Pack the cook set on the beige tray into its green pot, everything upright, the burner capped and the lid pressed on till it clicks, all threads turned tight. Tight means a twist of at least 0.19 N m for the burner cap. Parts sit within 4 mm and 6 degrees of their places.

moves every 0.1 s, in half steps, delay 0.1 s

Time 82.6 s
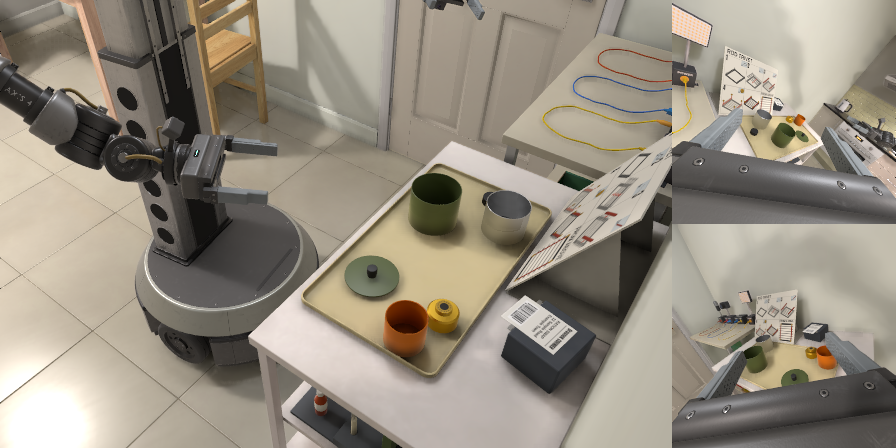C544 R475649433600508494494500400110e360598444 L567641563517507402406471482110e507600661

hold
B502500496
B508500486
B516500471
R501502496 L504502495 B524499457
R502504494 L505504491 B530499446
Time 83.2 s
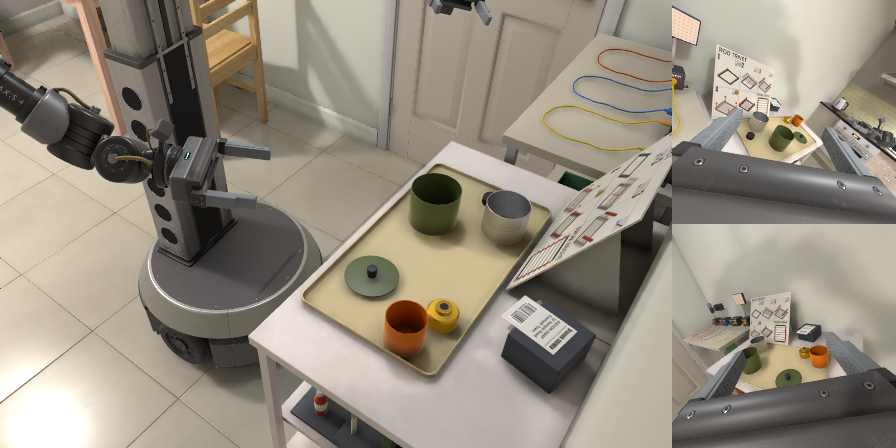C544 R470649426599508486486500401110e356598445 L572640548509507401405471489110e520600651

B536498438
B539498431
R498502499 L500498497 B540497428
L498498499 B541497427
B540497430
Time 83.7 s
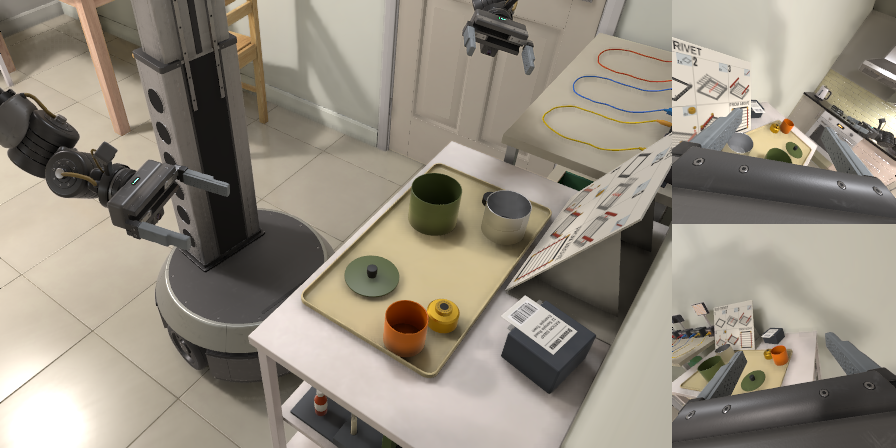C544 R449649404592508461461500408110e344598452 L579641495483507402405471515110e556600608

B538498435
B533498443
B527498453
B520499465
R499496504 B512499480
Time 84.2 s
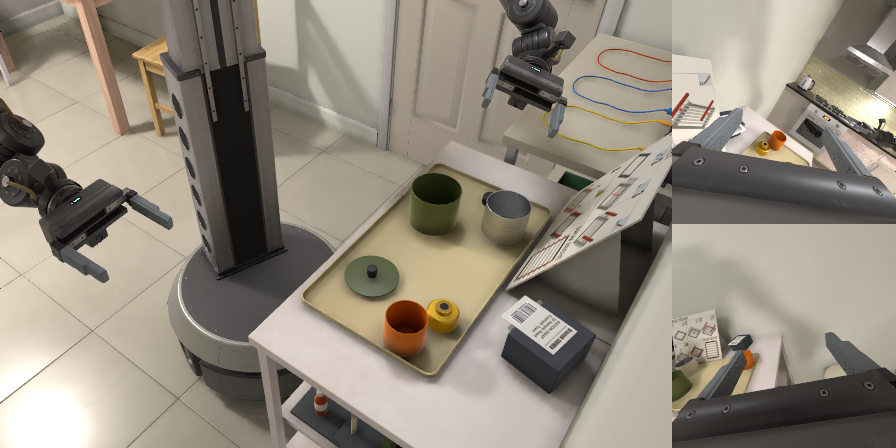C544 R431650391583508444444500417110e338598459 L576641455464507407410471533110e574600574

L499498507 B504499492
R503496502 L501498508
R502498504 L502498507
hold
hold
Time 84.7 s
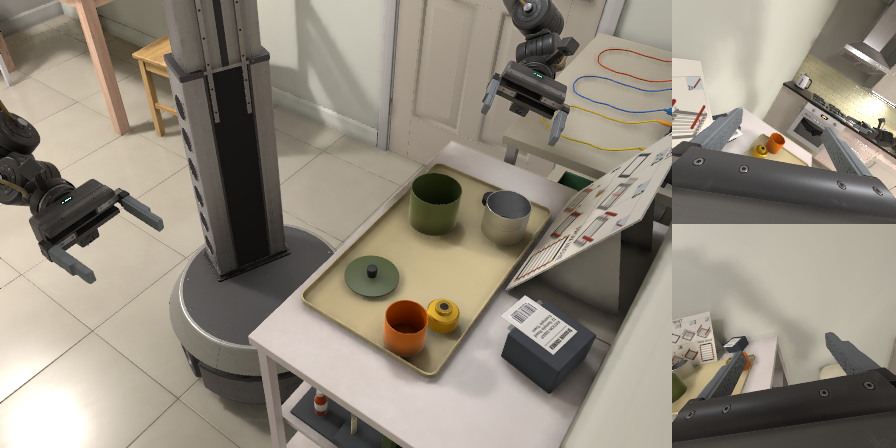C544 R429649391581508442442500418110e337598460 L575640452462507408411471535110e577600567

hold
hold
hold
L500500503500500500460 B500500500
L503498502508496499460
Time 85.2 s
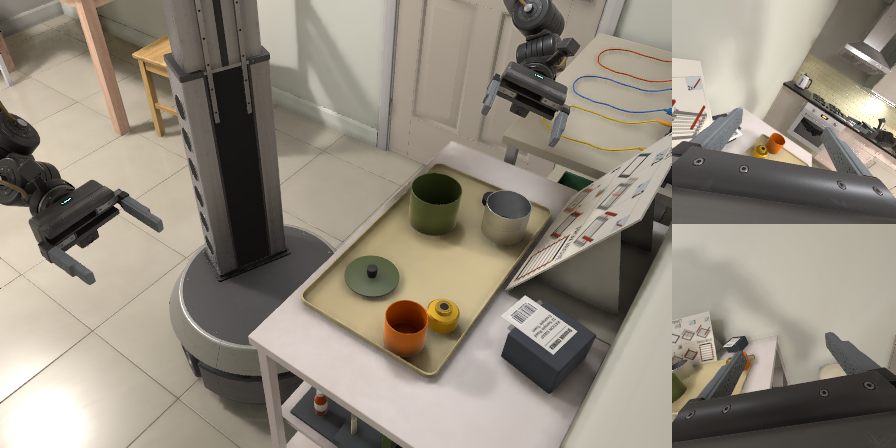C544 R429649391581508442442500418110e337598460 L575641451462507408411471535110e577600567

L506498502520494498460
L508496506534488499460
L510496510545484498466
L512494514552482498500
L514494514557482496500
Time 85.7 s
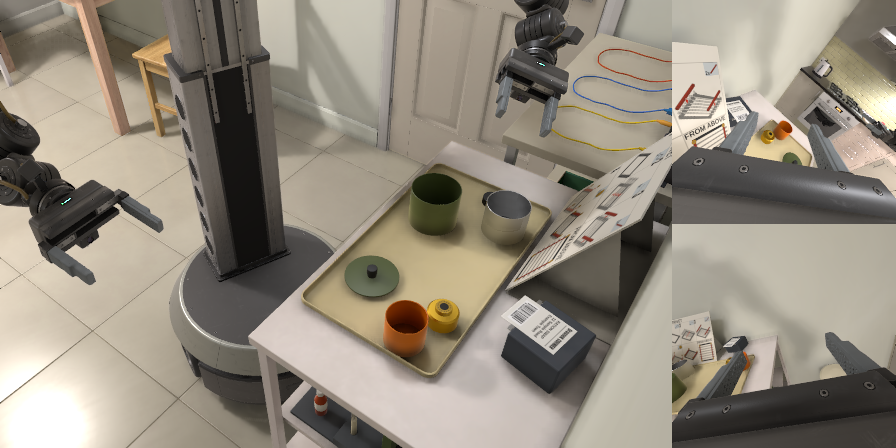C544 R429649391581508442442500418110e337598460 L577640453472536411408465515070e582593573

L514494514557482496500
L515496517557482496500
L515494520557480496500
L514492521557480496500
L513490523557482496500
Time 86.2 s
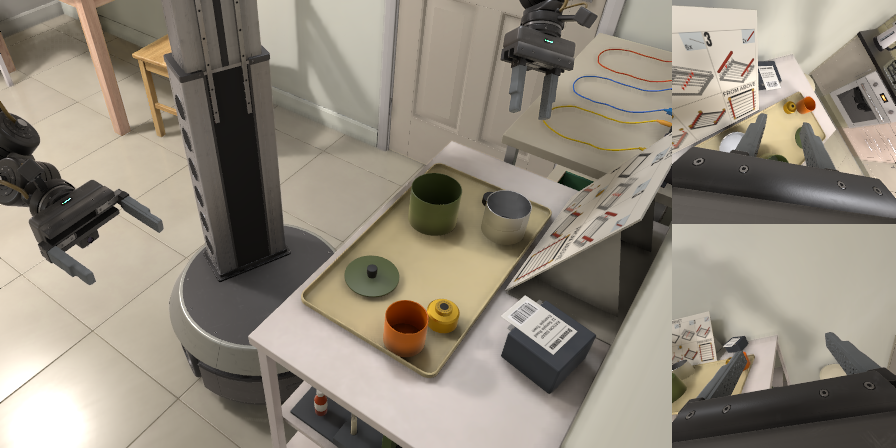C544 R429649390581508442442500418110e337598460 L581638458487575435407469483047e592583565

L511490522558482498500
L512488520558482498500e529460380
L512486520557482496500e531438374
L509486520552484496500e535408382
L507488521548484497500e532390392
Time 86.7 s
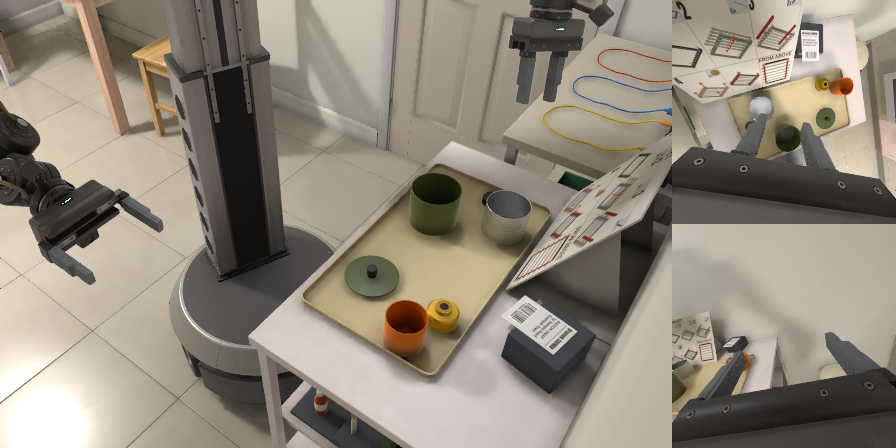C544 R429649390581508442442500418110e337598460 L583635463497597474411486457047e600570538

L509488520540486498500e521396412
L508490516531490499500e508422429
L504494511521494499500e501446450
L502496507514496498500e497472465
L500498503507498501500
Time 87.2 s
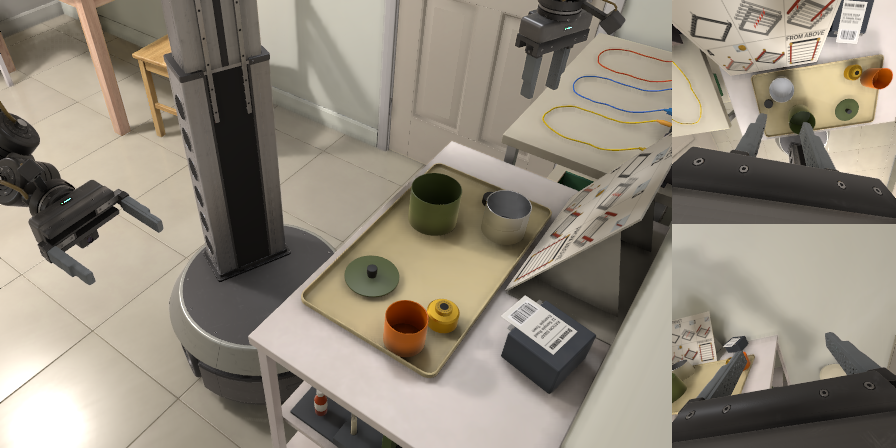C544 R429649390581508442442500418110e337598460 L585633466500600498414499448047e602552523

hold
hold
hold
R500502500 L500502500
R500510500e500510500 L500510500e500506497
R500520500e500520500 L500520500e500516497
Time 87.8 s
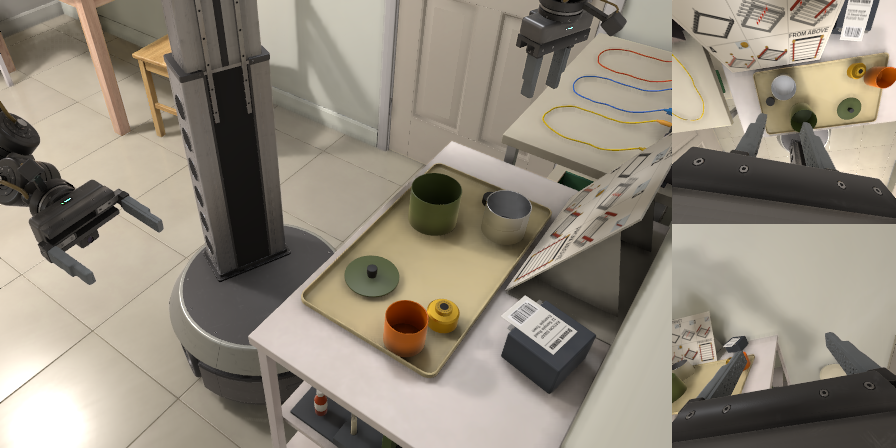C544 R429650390581508442442500418110e337599460 L585633466500600500415500448047e602552522

R500532500e500532500 L500532500e500530497
R500540500e500540500 L500538500e498538499
R500550500e503548500 L500550500e498548499
R500554500e504550501 L500554500e498550499
R500552500e504550501 L500552500e498550499
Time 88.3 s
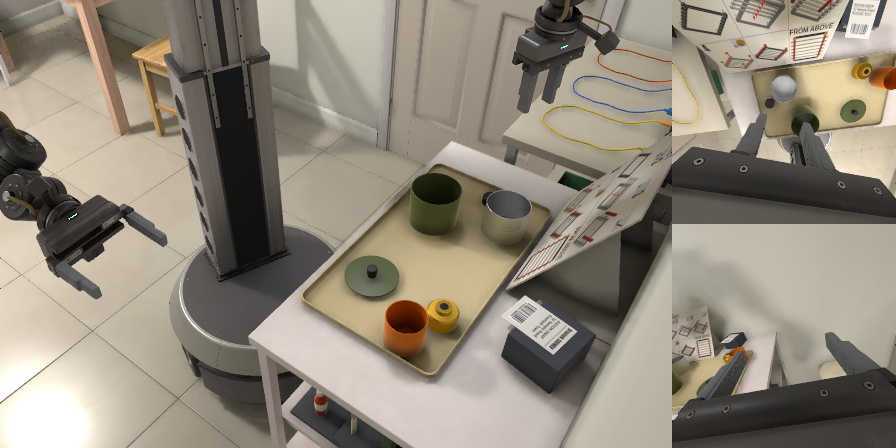C544 R429658390581508442442500418110e337607460 L585642466500600500415500448047e602559522

R500548500e502546501 L500548500e498546499
R500544500e500544500 L500544500e498544499
R500540500e498542499 L499540502e500542500
R500542500e500544500 L499542502e500544500
R500542500e499542502 L500542500e500542497
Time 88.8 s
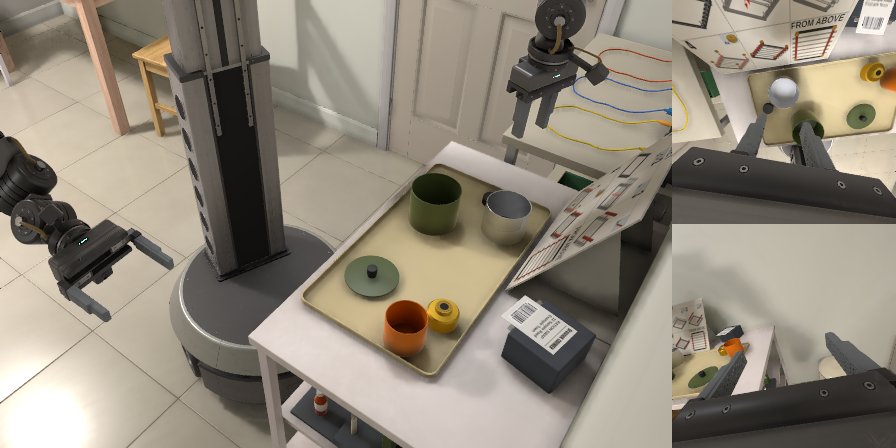C544 R429670390581508442442500418110e338618460 L585654466500600500415500448047e602571522

R500542500e499542502 L500542500e500542497
R500542500e500542500 L500542500e500544497
R500542500e500542500 L500542500e498544499
R500542500e500542500 L500542500e498542499
R500540500e498540499 L500540500e500540497
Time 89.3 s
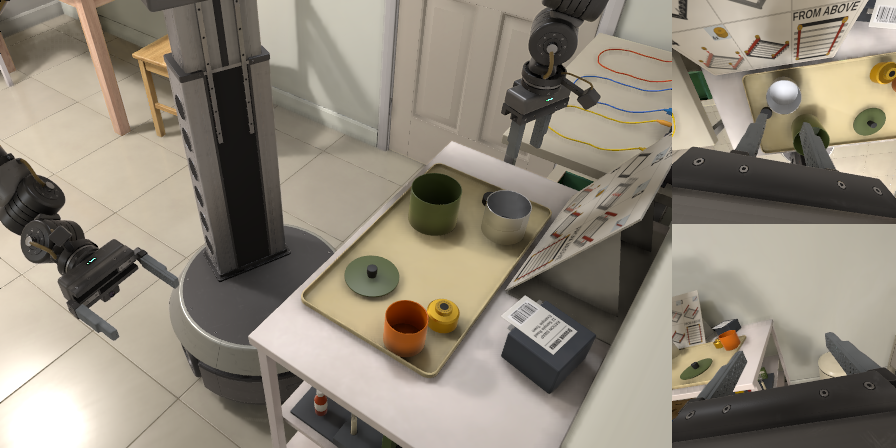C544 R429681390581508442442500418110e338629461 L585665466500600500415500448047e602582522

R499542502e498542499 L500542500e500542497
R500542500e500544500 L500542500e498544499
R500544500e500544500 L500544500e500544500
R500544500e500544500 L499544502e500544500
R500544500e500544500 L500544500e500544500
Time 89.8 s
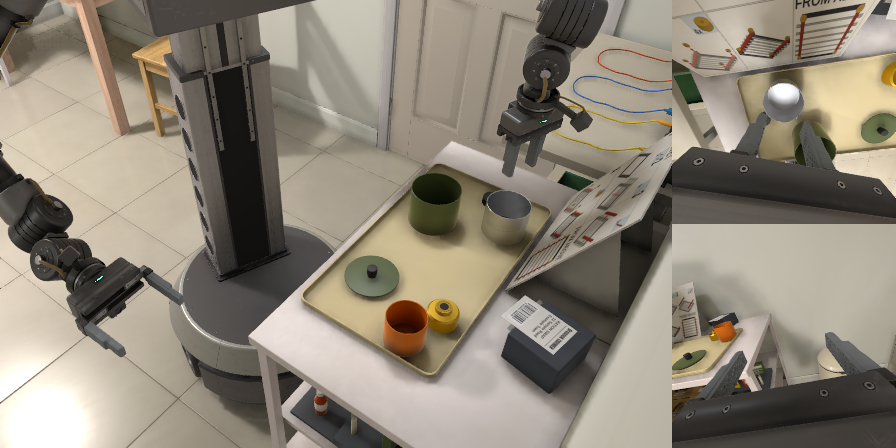C544 R429692390581508442442500418110e338640461 L585676466500600500415500448047e602593522

R500542500e500544500 L500542500e498544499
R502542501e500544500 L500542500e500544497
R500542500e498542499 L500542500e500542500
R499540502e497542500 L500540500e501542498
R500534500e494538498 L500534500e501540498
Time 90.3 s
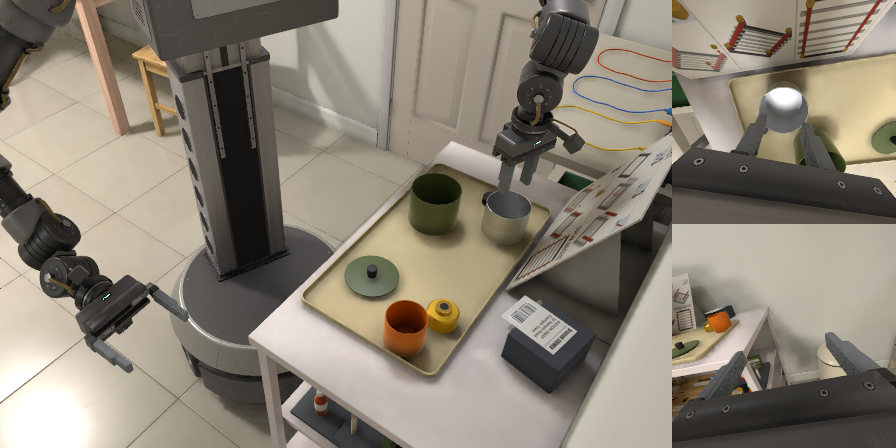C544 R429704390581508442442500418110e338653460 L585688466500600500415500448047e602606522

R500524500e494530498 L500524500e501530498
R500514500e496516499 L502514501e500516500
L502504501
hold
hold
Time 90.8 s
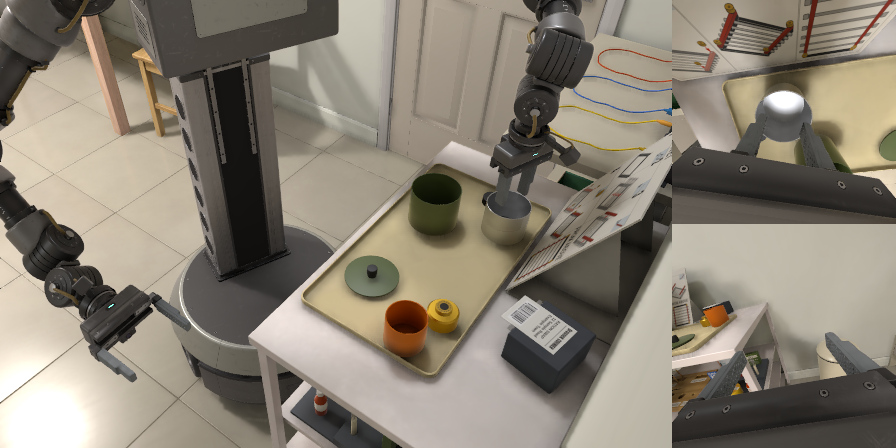C544 R429708390581508442442500418110e337657460 L585692466500600500415500448047e602610522

hold
L500516500501500498500e498500493
L500528500e497498490
L500536500e497496488
L500536500e497498490
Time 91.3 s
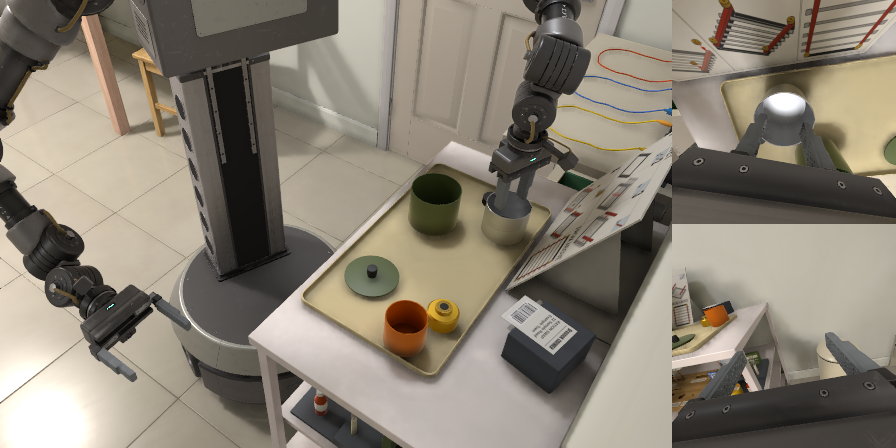C544 R429708390581508442442500418110e337657460 L585696466500600500415500448047e602609520

L500530500e497498490
L500520500500500500516e499496494
hold
L499504502
hold
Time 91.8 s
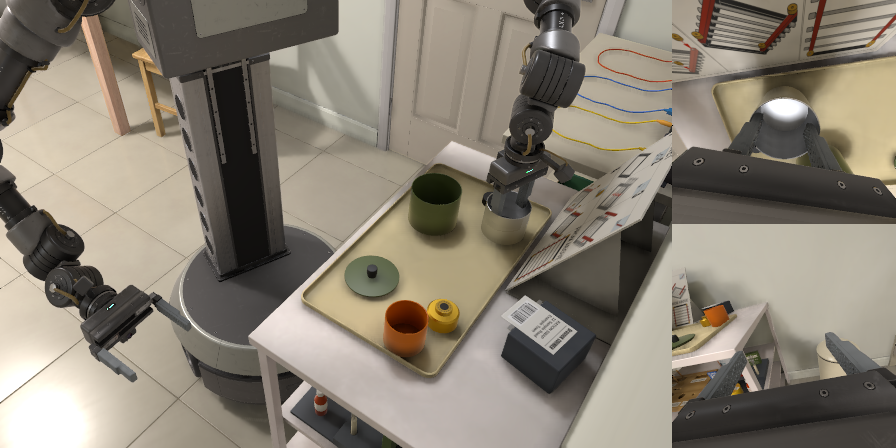C544 R429708390581508442442500418110e337657460 L585701466501600500415501448061e601609519

hold
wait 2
L499482502500498500500e503482500
L494462501500494500500e505462497
L483432502500484500500e508432493
L467414507500472500500e506414492
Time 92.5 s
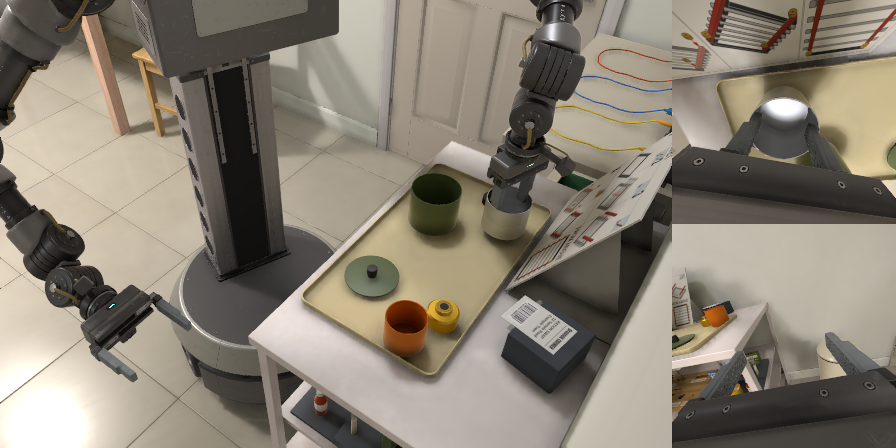C544 R429708390581508442442500418110e337657460 L584694467500600501417501444061e602602519

L450402511500460500500e505402491
L436408516500454500500e497408488
L417432521500452500500e489422476
L400454523500452500500e481442462
L395476526502456501500e474468449
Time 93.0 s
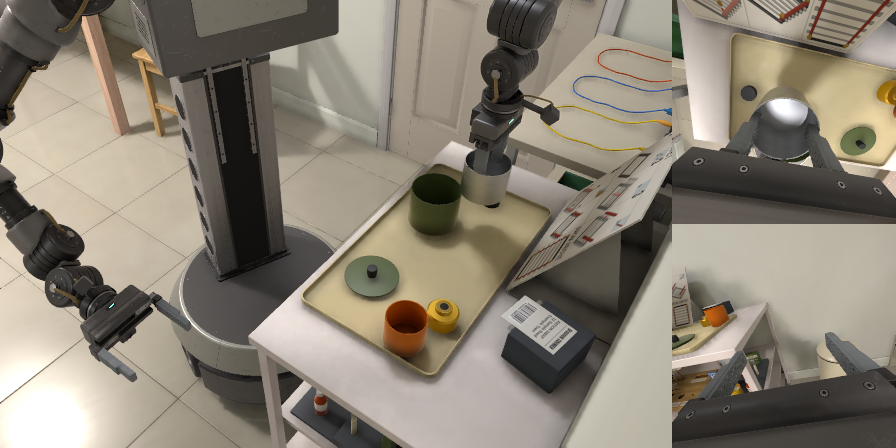C544 R429708390581508442442500418110e337657460 L566676471501600500444500417061e601582514

L403486522502460501500
L429498515500468500500
L456510511500478500500
L478514505500488500500
L490512503502494501500
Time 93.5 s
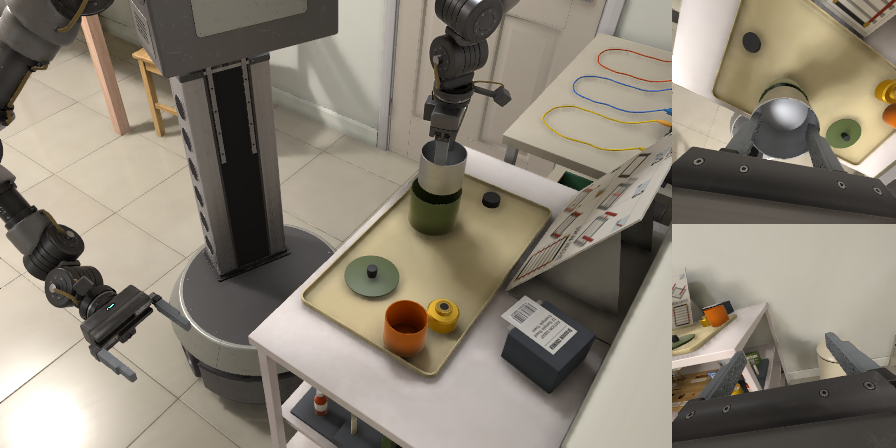C544 R429708390581508442442500418110e337657460 L551676475501600500466501406061e596582504

hold
hold
hold
L500514500
L501530498497500500500
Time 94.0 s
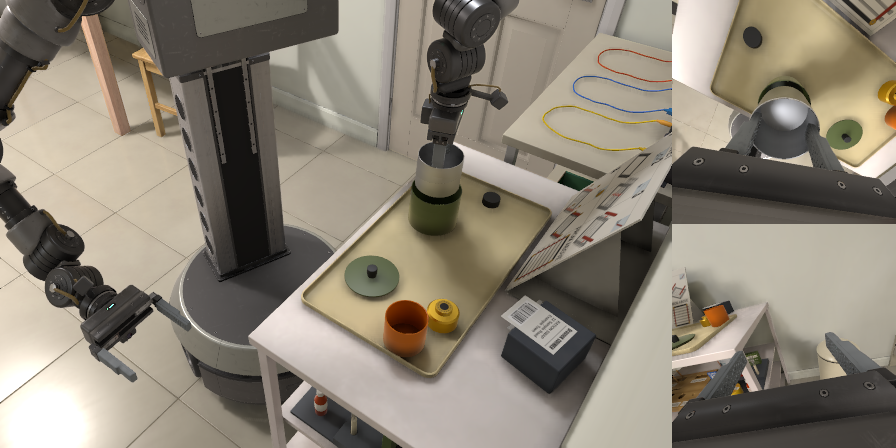C544 R429708390581508442442500418110e337657460 L550678475500600501467501406061e596583504

L500552500
L502564501
L500572500
L500570500
L499556502e492540494
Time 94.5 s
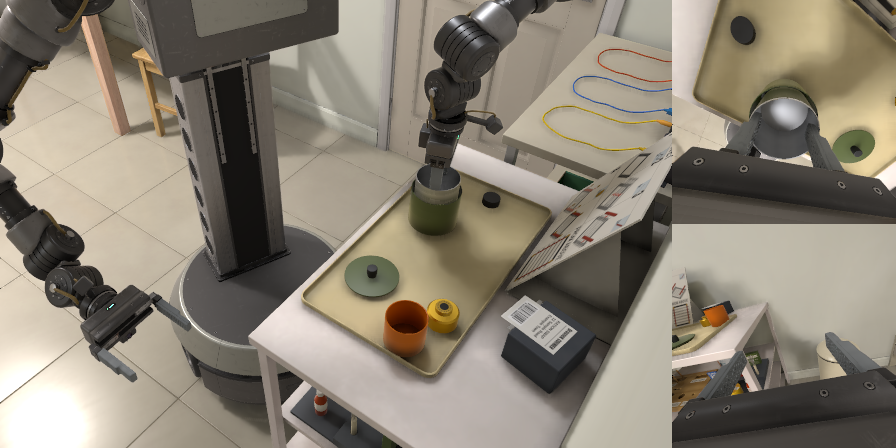C544 R429708390581508442442500418110e337657460 L550694475500600500467500406061e596596503

L499538502e494526495
L500522500e498512499
L502516501
L500508500
hold
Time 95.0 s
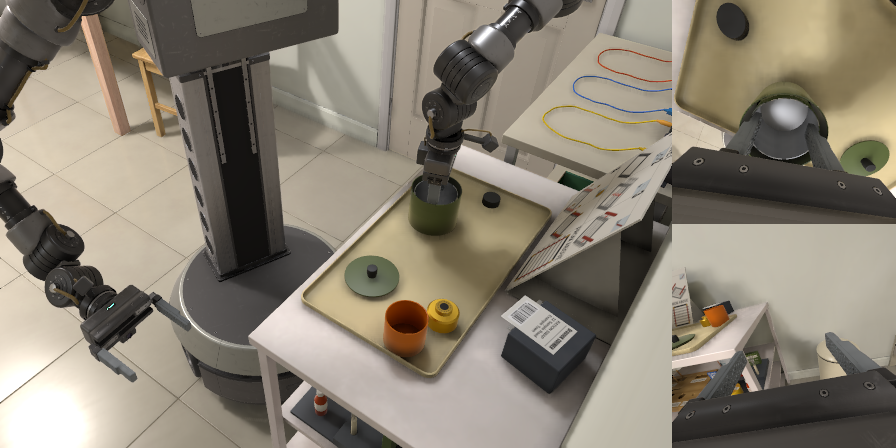C544 R429708390581508442442500418110e337657460 L550700475500600500467500406061e595600502

R500500500
hold
L500502500500500500490
L500502500500500500490
L500502500500498500490
L500502500500498500497
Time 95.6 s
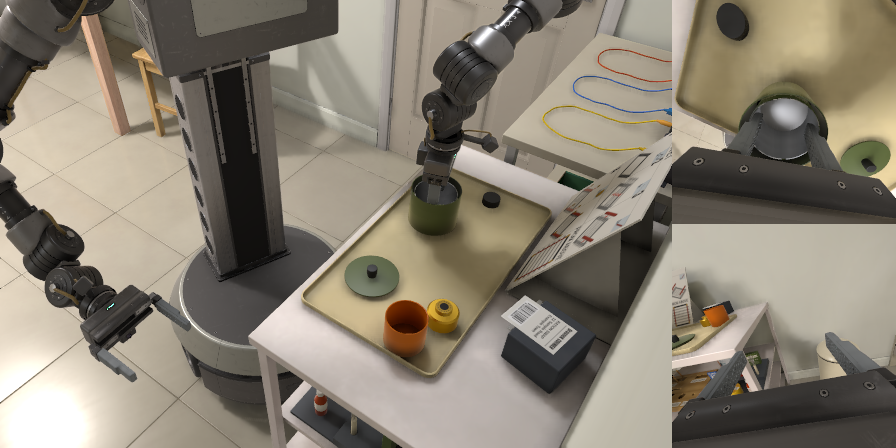C544 R429708390581508442442500418110e337657460 L550700475500600501467501406051e595600502

hold
hold
hold
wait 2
L499482502
L500464500
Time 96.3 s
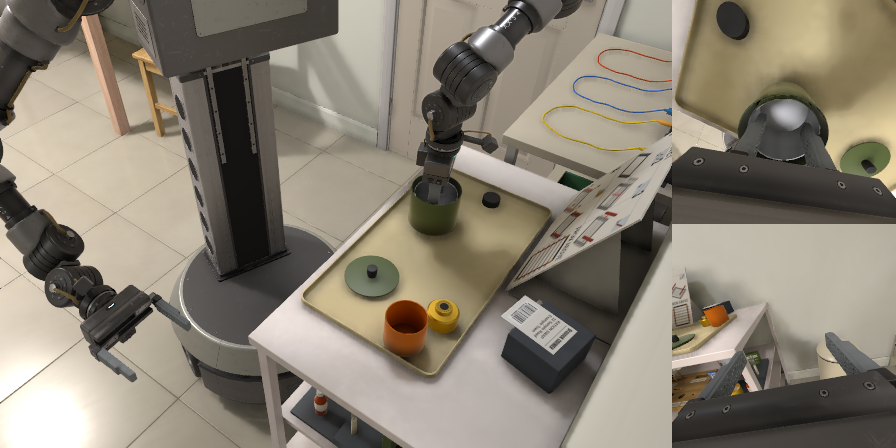C544 R429708390581508442442500418110e337657460 L550700475500600501467501405048e595600502

L500450497500498500500
L498450493500494500482
L491462470500488500500
L485478442500482500500
L476490412500478500500
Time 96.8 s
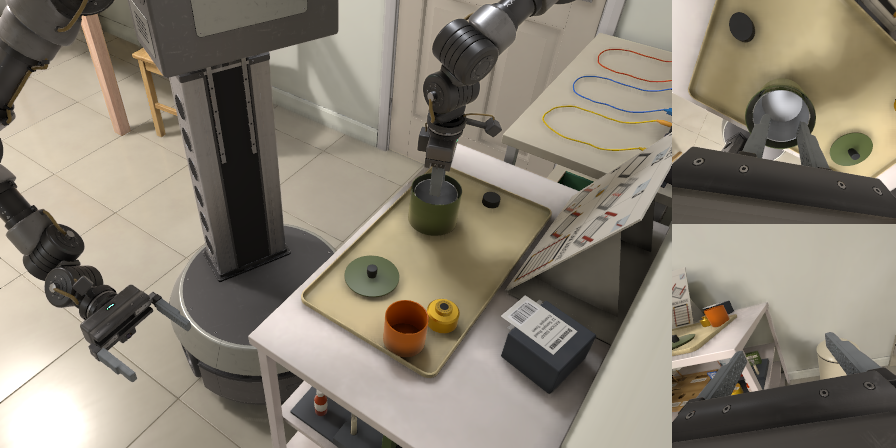C544 R429708391581508442442500418110e337657460 L549690471500600500473500404030e593593499

L471496395500476500500
L469498388500476500500e440494421
L469498385500476500500e434498422
L470496384498476499500
L467496384498474499500
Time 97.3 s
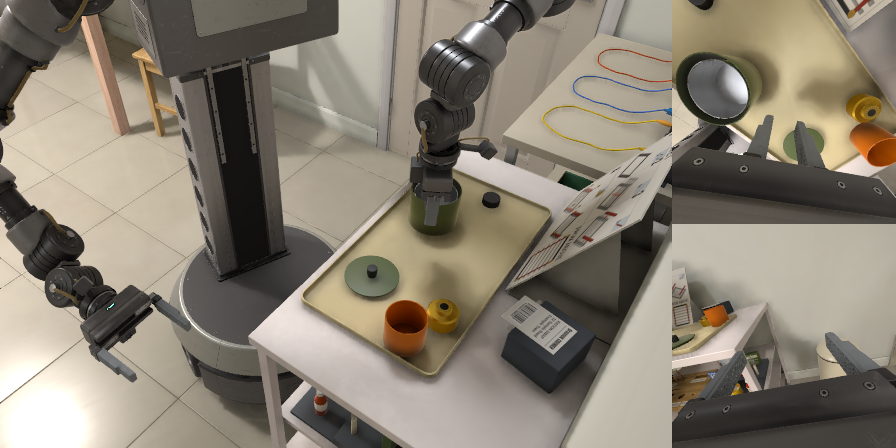C544 R429708390581508442442500418110e337657460 L542689444500600501493501400030e578593480

L469498385498476499500
L470498387499476502500
L470498387497476500500
L470498389498476499500
L473504396498476499500
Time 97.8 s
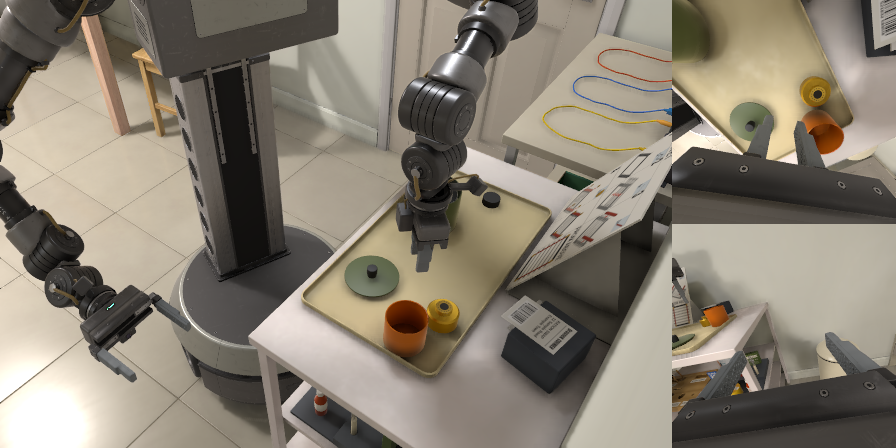C544 R429708390581508442442500418110e337657460 L534688416500600501515501401030e555595464

L477510410498478499500
L485520439498484499500
L492526468498490499500
L500526490
L502518497498498499500
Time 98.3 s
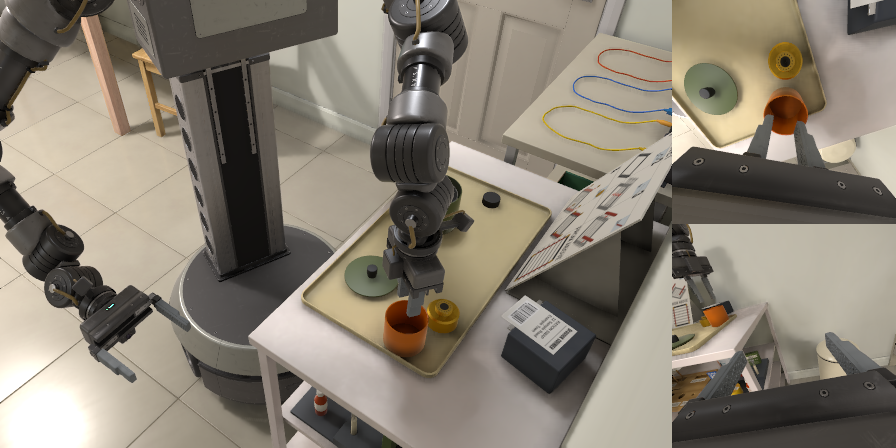C544 R429708390581508442442500418110e337657460 L529692399500600501529501404030e532603457

L503510500
hold
hold
hold
L500512500
